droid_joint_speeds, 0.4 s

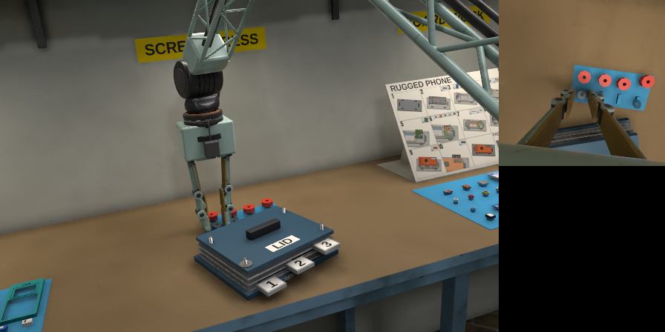R joints 76 47 87 0 46 14, 238 -850 832, 0 1 -100, -100 1 0, 35. Torso joints 27. Base. Camera 442 106 1277, -29 -91 -31, -94 33 -9

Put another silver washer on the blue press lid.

[0.00, 0.00, 0.00, 0.00, 0.00, 0.00, 0.99, 0.000, 0.000, 0.000, 0.000]
